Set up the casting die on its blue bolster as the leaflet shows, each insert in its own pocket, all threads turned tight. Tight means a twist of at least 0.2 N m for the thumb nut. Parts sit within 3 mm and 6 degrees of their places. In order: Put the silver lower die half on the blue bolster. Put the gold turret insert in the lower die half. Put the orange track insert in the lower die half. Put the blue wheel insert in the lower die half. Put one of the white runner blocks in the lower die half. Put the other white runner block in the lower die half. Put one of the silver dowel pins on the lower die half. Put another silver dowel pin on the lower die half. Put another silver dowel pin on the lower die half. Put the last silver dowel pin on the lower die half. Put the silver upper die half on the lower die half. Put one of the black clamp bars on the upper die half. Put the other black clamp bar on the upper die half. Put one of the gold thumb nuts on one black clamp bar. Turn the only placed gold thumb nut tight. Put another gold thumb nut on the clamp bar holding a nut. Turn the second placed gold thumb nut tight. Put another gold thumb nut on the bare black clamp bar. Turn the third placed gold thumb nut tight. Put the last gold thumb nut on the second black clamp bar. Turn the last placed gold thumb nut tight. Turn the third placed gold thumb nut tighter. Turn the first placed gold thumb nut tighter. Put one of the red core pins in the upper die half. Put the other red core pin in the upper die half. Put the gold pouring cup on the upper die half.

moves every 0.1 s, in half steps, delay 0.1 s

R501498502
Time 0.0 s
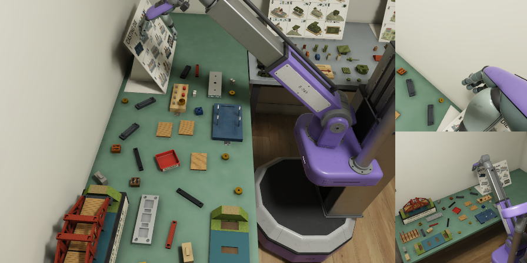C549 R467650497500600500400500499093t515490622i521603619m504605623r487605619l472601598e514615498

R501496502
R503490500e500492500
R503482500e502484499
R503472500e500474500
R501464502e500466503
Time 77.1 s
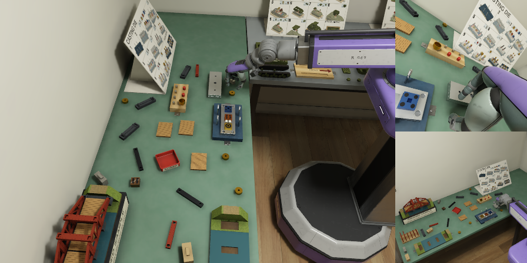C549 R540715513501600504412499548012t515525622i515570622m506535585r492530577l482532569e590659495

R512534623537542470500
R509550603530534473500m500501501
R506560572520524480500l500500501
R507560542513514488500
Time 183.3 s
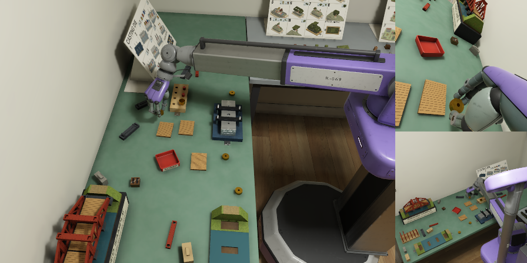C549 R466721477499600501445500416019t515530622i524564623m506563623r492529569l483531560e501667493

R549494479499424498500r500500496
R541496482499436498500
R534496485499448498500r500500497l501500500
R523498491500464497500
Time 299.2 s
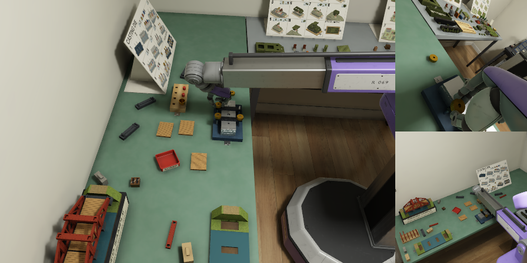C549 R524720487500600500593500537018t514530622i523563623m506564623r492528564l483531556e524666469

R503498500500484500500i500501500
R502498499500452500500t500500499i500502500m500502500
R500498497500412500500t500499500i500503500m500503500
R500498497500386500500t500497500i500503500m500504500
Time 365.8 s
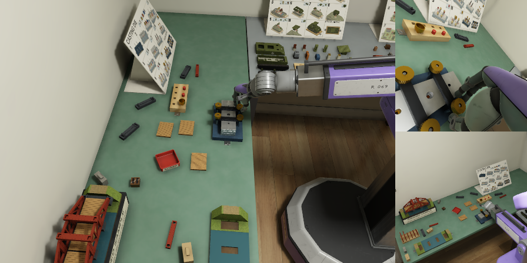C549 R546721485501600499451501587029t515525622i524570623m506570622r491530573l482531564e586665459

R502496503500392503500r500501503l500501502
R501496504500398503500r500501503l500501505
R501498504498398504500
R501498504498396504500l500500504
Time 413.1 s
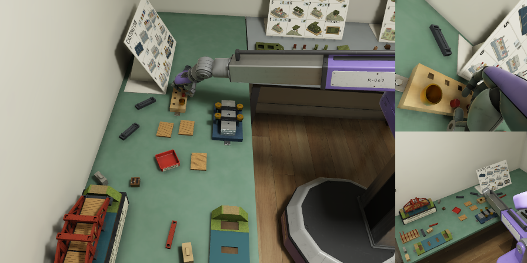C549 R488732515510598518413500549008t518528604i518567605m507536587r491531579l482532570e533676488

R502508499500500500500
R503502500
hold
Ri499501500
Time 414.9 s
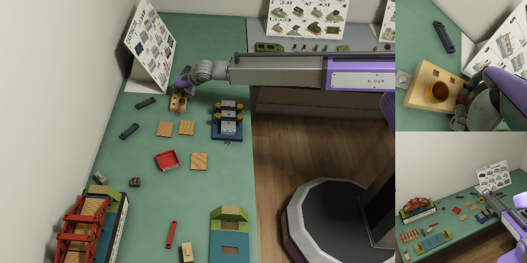C549 R489735515510598518413500549000t517535604i519561604m507536585r491531577l482532569e533679488

R503480500m500498496r500499496l501499496
R503480500i500498499m500499496r500499496
R503480500i500498499r500499496l501501498
R501478502m500500498r500500497
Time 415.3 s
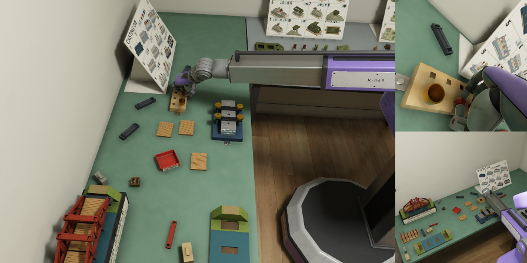C549 R489732515510598518413500549000t517535604i519560604m507533581r492530573l483531564e533676488

R500476500l500501500
R503466498
R508452494
R521444482500496500500
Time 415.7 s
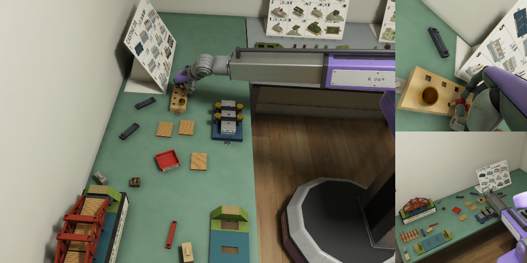C549 R489727515510598518413500549000t517535604i519560604m507533578r492529571l483531562e533672488

R539444461499494498500
R559450442499490498500
R576462424499488498500
R586474414497486500500
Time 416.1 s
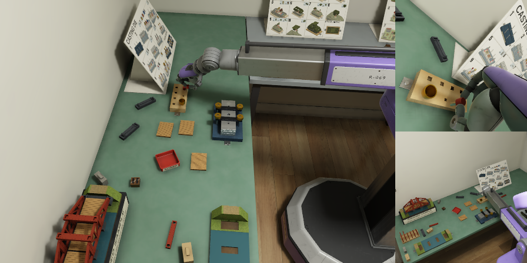C549 R493718509510598518412500547000t517535604i519560604m507533578r492529571l483531563e541663482

R589484409497484500500
R594492408499484498500
R595498407499484498500i500497498m500500499r500500498
R591500408497484500500i501496498l501500500
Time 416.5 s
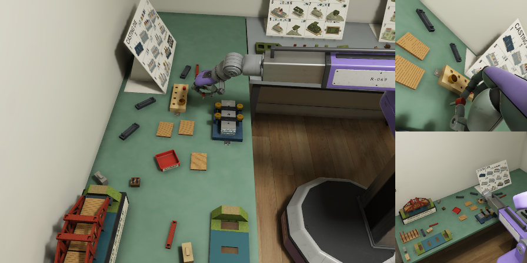C549 R512713490508598518407501536000t517535604i519560604m507533578r492529571l483531563e560659469

R589502412496486498500m500500498r500500497
R579510422498488497500t500502498
R562524436498490497500m500500498l501500500
R542534459499492498500
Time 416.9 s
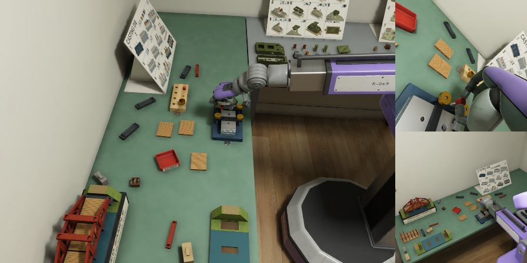C549 R529714473507598518404501527000t517535604i519560604m507533577r492530570l483531562e578659456

R522540479t500502499i500497499
R506532495t500501499i500498499m500500501r500500499l500500501
R501518502l500500502
Rm500500502
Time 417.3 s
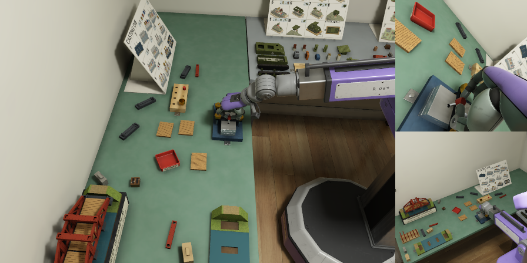C549 R534720468506598518403502524000t518535604i519560604m507533576r492529569l483531561e583665453

Ri501497498r499500500
hold
hold
hold
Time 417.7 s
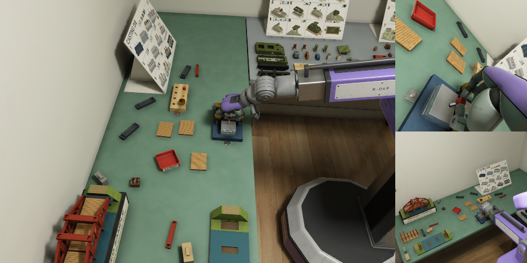C549 R534722468507598518403502524000t518535604i519560604m507533578r492529570l483531562e583665453

R502500503
hold
R502502503
R501502502
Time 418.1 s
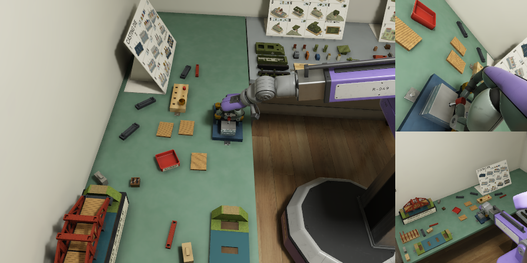C549 R534722468507598518403502524000t518535604i519560604m507533578r491529570l482531562e583665453

R501504502
R501506502
R501506502
hold
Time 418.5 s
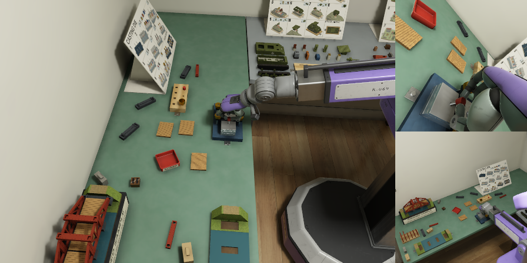C549 R534723468507598518403502524000t518535604i519560604m507533578r491529570l482531562e583666453

hold
hold
R503504500497500500500
R501508502
R501510502
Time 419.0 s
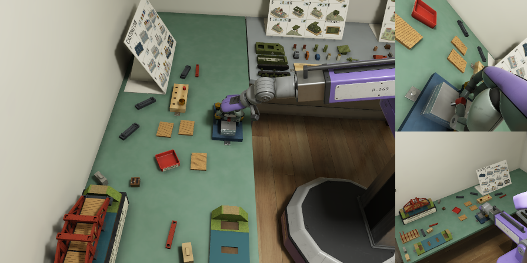C549 R534724468507598517403502524000t518535604i519560604m507533578r491529570l482531562e583667453

R500508500
R502506499
R500504500
R501502502
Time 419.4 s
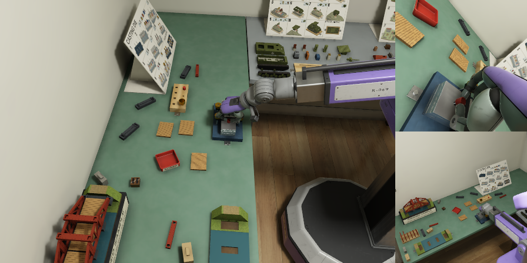C549 R534726468507598517403503524000t518535604i519560604m507533578r491529570l482531562e583668454

hold
hold
hold
Rt500501500i500498499
Rt500499500i500500499r499500500l499500500
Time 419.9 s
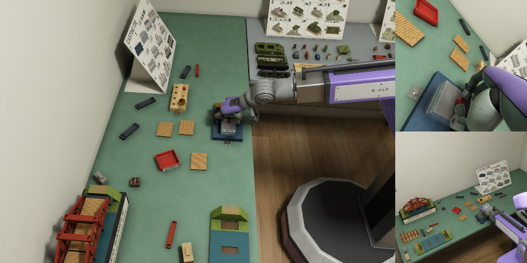C549 R534726468507598517403503524000t518535604i519560604m507533578r491529570l482531562e583669454

Ri500501500r500500499l500500499
Rr501500500l501500500
Rt500499500i500501501r501500500l501500500
Rt500498500i500502500
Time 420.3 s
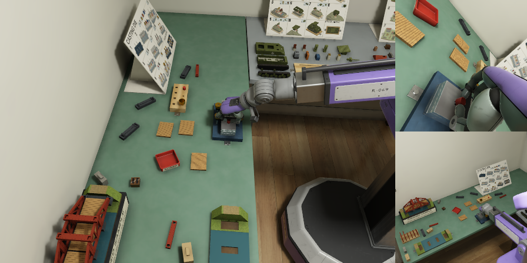C549 R534726468507598517403503524000t518534604i519561604m507533578r492530570l482531562e583669454

Rt500495500i500505501
Ri499505501r499500500
Ri499505501
Ri499504501
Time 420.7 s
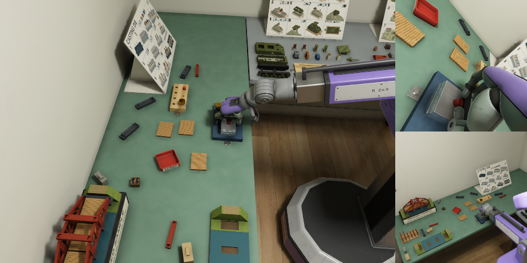C549 R534726468507598517403503524004t518530604i519564605m507533578r492529570l482531562e583669454

R501488502
R501470502
R489460516497502500500l500500501
R471466541496506501500i500499500m500501505r500501503l500500504
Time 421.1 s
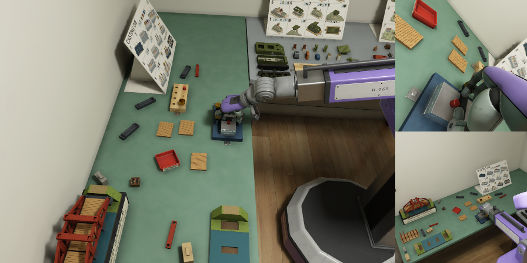C549 R534723468507598517403503524006t518529604i518568605m507533578r491529570l482531562e583667453

R448476571492512503500i500498500m500502507r500500504l501500505
R431488591491514504500m499502507r500500504
R420494604491516504500m499502505r500501503l501501504
R416498609492516506500r500501502
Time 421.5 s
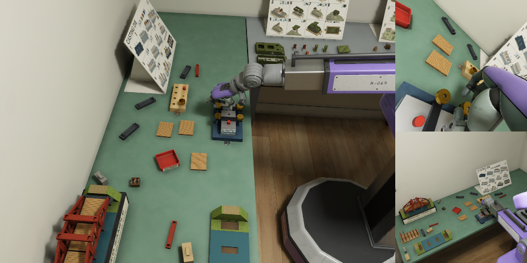C549 R523719482506599511405503531006t518529604i518566605m506535585r491530575l482531566e574663464

R416500609492518506500r500501502
R418502611492518506500l500501502
R416504612492518506500l500501502
R416510609492516509500
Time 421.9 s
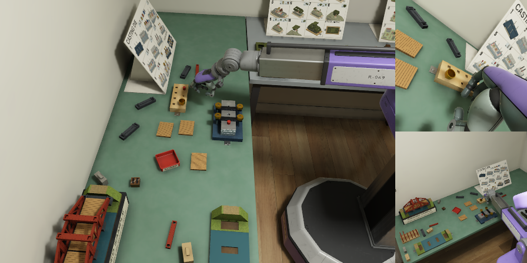C549 R507719503505600504409503542007t518529604i518566605m506536586r491531578l482532569e557664483

R423518601493516508500
R434530589495514506500
R452538566496510505500
R470544540499506506500
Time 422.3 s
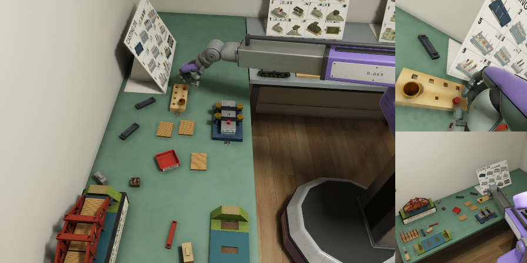C549 R492724522501600498414502550007t518529604i518566605m506536586r491531578l482532570e542668501

R486536518501504504500
R498520507
R501504502
hold
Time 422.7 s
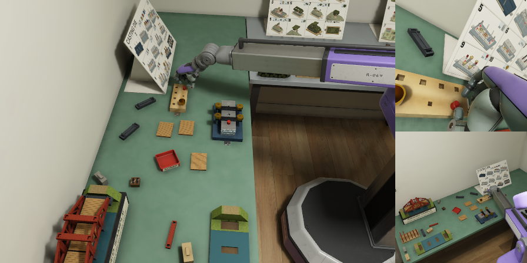C549 R489730525499600498415500552007t518529604i518566605m506536586r491531578l482532570e538674505

hold
hold
R502510499t500499500i499501500
R500522497
R500526497
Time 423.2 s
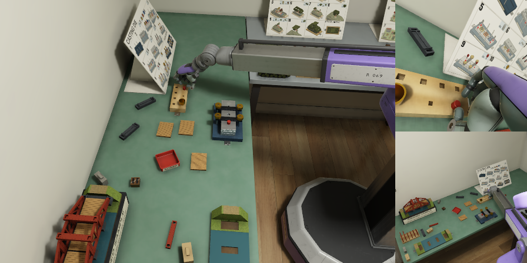C549 R489731525499600498415500552007t518529604i518567605m506536586r491531578l482532570e538675505

R502520499t500499500i500501500
hold
hold
hold
Rt500503500i500497500
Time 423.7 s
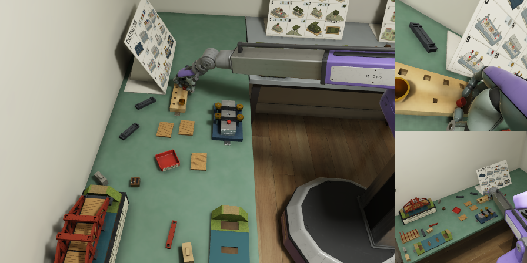C549 R489735525499600498415500552009t518528604i518567605m506536586r491531578l482532570e538679505

Rt500505500i501495499
hold
Ri501495499
Rt500502500i500496500
Ri500496500
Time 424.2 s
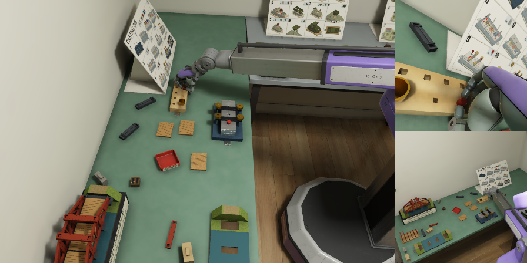C549 R489735525499600498415500552002t518532604i519562604m506536586r491531578l482532570e538679505

Rt500502500i500496499
Rt500499500i500499500
Rt500502499i500498499m500500498r500500498l500500499
Rt500502498m501498496r500499496l501499497
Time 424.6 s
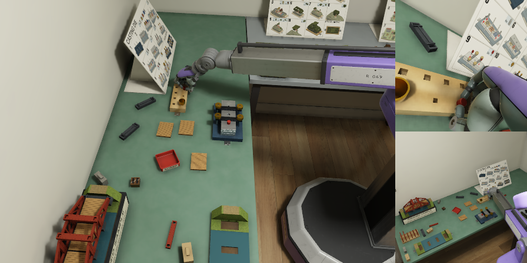C549 R489735525499600498415500552000t518533604i519560604m506536586r491531578l482532570e538679505

R503494500t500504498i501496498m501498496l501499496
R503488500t500503499m500498496r500499496l501499496
R503484500m500498496r500499496l501500497
R502482499t500502499m500499496r500499496l501500497
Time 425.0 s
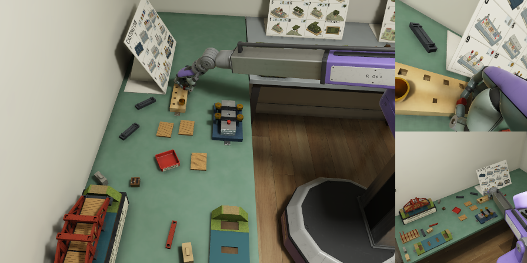C549 R489734525499600498415500552000t518535603i519560604m507534583r491530575l483531566e538678505

R502482499m500499496r500499496
R502480499
R503480500m500500497r500500496l501500499
R503476500
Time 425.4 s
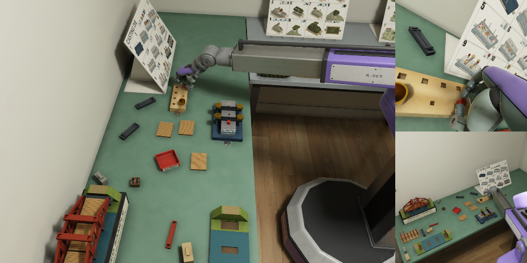C549 R489731525499600498415500552000t518535604i519560604m507533578r492529571l483531562e538675505

R506470498
R514462492500496500500
R532460479500490500500
R553466464497482500500
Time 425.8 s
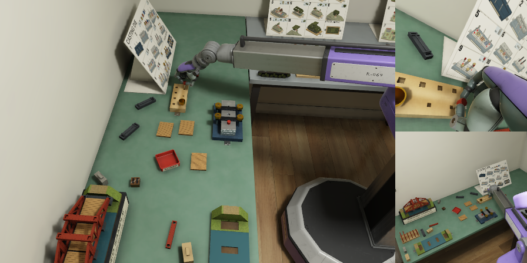C549 R489727525499600498415500552000t518535604i519559604m507533576r492529569l483531561e539671504

R572474449497476500500
R589482439497472500500
R599488432499468498500
R604494428499466498500
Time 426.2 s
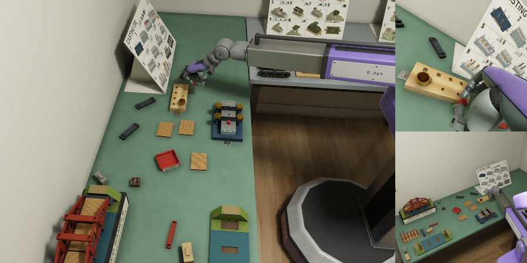C549 R500721517499600498409500541000t518535604i519559604m507533576r492529569l483531561e553666500

R604496428496466498500
R600498431496466498500
R591500438496470498500
R577502446499474498500
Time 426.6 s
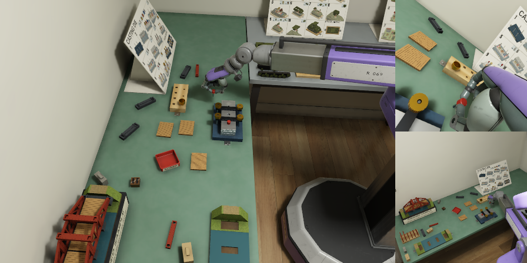C549 R522720502501600497401501517000t518535604i519559604m507533576r492529569l483531561e572664492

R559502459499480498500
R540504470499486498500
R524508482499492498500
R511508492
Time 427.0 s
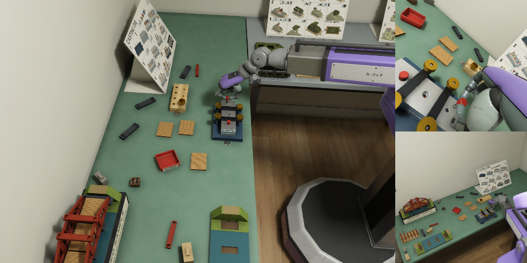C549 R534720493502600497400502503000t518535604i519559604m507533576r492529569l483531561e584665487

R504504499499498498500
R501502502
hold
hold
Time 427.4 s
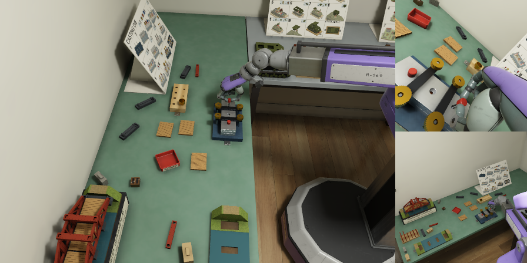C549 R536722492503600497400503501000t518535604i519559604m507533576r492529569l483531561e585665487

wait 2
R500500500
R500502500
hold
R501504502
R501504502
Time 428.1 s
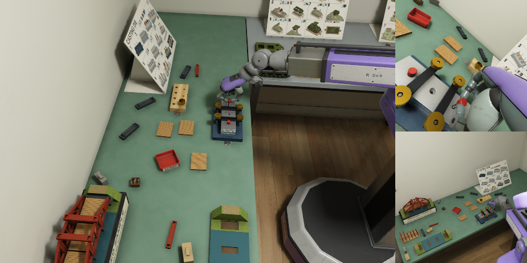C549 R535722492503600496400503501000t518535604i519559604m507533576r492529569l483531561e584666487

R503506500
R502506499
hold
hold
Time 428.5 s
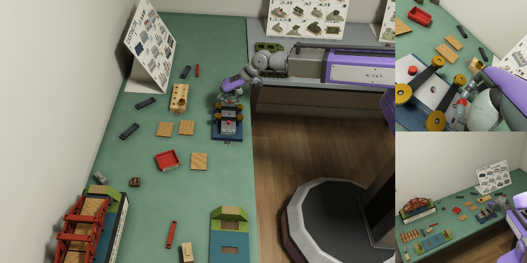C549 R536724492503600496400503501000t518535604i519559604m507533576r492529569l483531561e584667487

hold
R500502500502500499500
R500506500503500498500
R500508500
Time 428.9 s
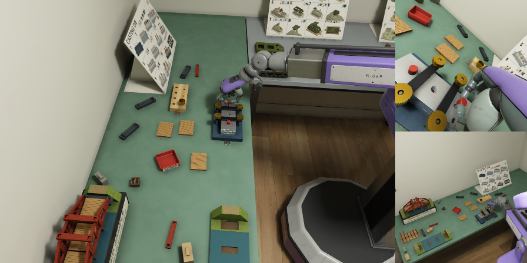C549 R535724492503600497400503501000t518535604i519559604m507533576r492529569l483531561e584667487

R502508499502500499500
R502506499
R501504502
R501502502
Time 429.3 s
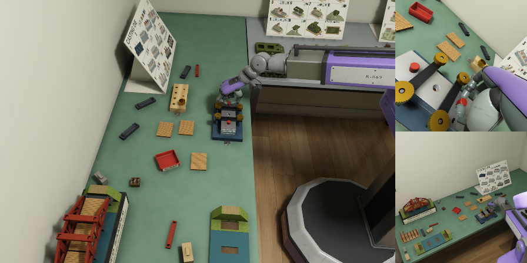C549 R535726492504600498400504501000t518535604i519559604m507533576r492529569l483531561e584669486

hold
hold
hold
Rt500501499i500498499r500500499
Rt500499500i500499500r500500501l501500500
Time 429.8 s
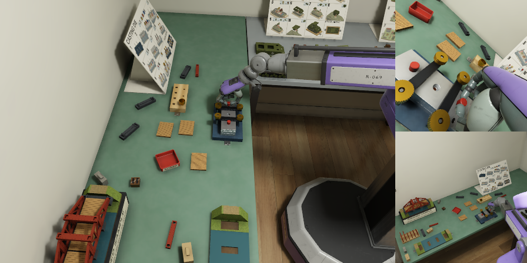C549 R535726492504600498400504501000t518535604i519559604m507533576r492529569l483531561e583669487

Ri500501500r499500500l499500500
Rt500499500r500500499l499500500
Rt500499500i500501500r500500499l500501500
Rt500498500i500501500l501500500
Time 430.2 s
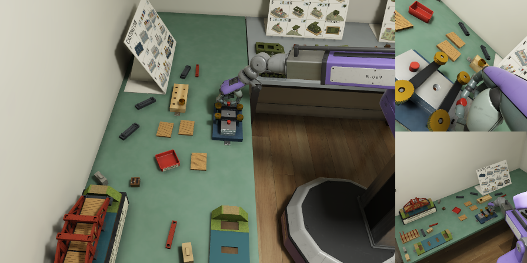C549 R535726492504600498400504501000t518534604i519561604m507533576r492529569l482531561e583669487

Rt499494500i499505501m500500501r500500501l501500501
Rt500495500m500501503r500501503l500500502
Rt500498500m500502505r500502505l499501505
Rm500502505l499501505
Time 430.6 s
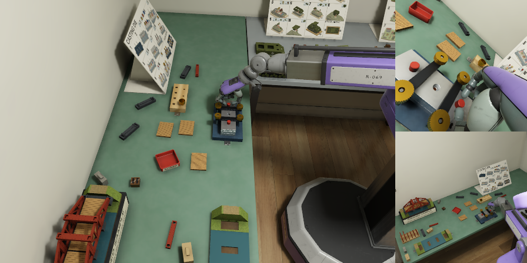C549 R535726492504600498400504501006t517529604i518565605m507533578r492530571l483531562e583669487

R500492503m500502505r499501505l500501506
R496478505500502500500l500501505
R480476520500506500500m499501503l500501502
R454486539501512502500m499501503r500500501l500501502
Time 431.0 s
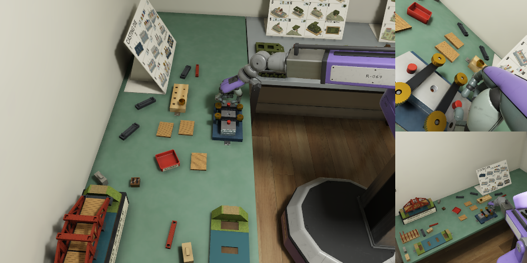C549 R535724493504600498400504502006t518530604i518566605m507536583r491531577l482532568e583668487

R423502554501518502500
R398510558502522503500
R380510546502526503500m500500502
R371510528504528505500l500500501
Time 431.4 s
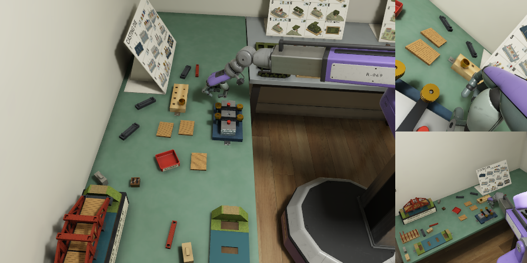C549 R519725503503600498401503514006t518530604i518566605m506536585r491531578l482533569e571668493

R373508507504528505500
R384508488504524505500
R406504477502520503500
R429504475502516503500
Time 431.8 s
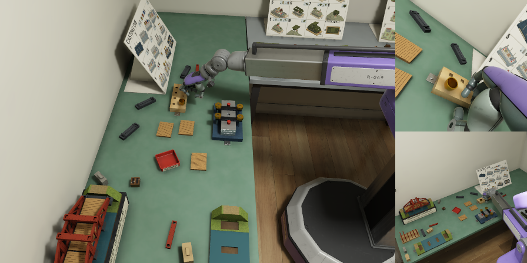C549 R497726504501600499404502530006t518530604i518566605m506536587r491531578l482532570e548671492

R454500482
R480500490500504503500
hold
R502498499
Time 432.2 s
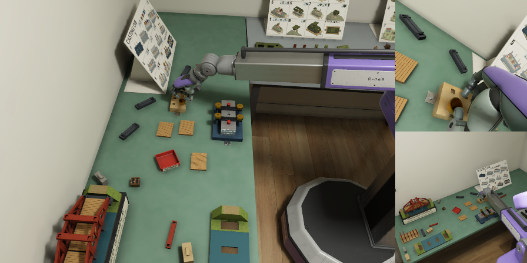C549 R487727501500600499407501537006t518530604i518566605m506536587r491531578l482532570e538672487

hold
hold
hold
R504512502t499497500i499503500
R504524502503500500500t499493502i499506500
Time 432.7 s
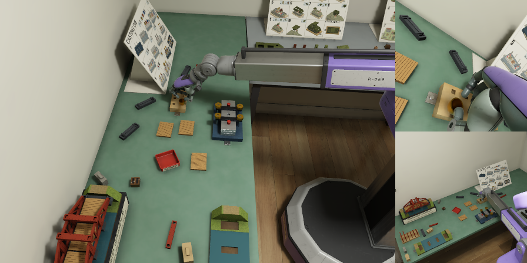C549 R487727501500600499407500537006t518530604i518566606m506536587r491531578l482532570e538672487

R504526502t499492502i499508500
R503518500t499495500
R503510500
Rt500499499
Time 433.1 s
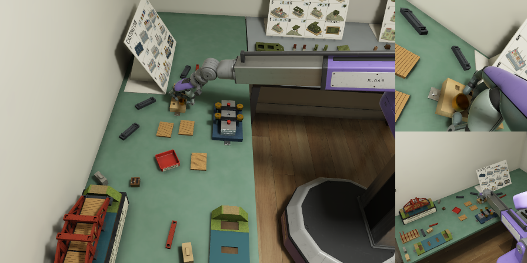C549 R487732501500600500407500537018t516522605i517574606m506536587r491531578l482532570e538676487

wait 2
Rt500503499i500496499
Rt501505499i501495499
Ri501495500
Rt501504500i501495500
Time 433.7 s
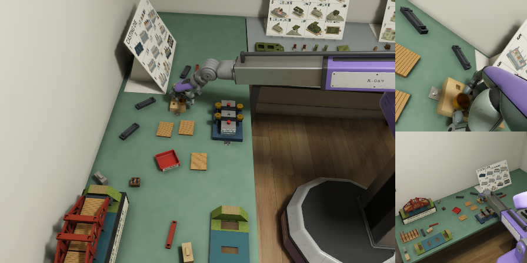C549 R487733501500600501407500537014t517525604i517571605m506536587r491531578l482532570e538677487

Ri500496500
Ri500495499
Rt500498500i500499500
Rt499500499i500498499m500500498r500500498l501500500
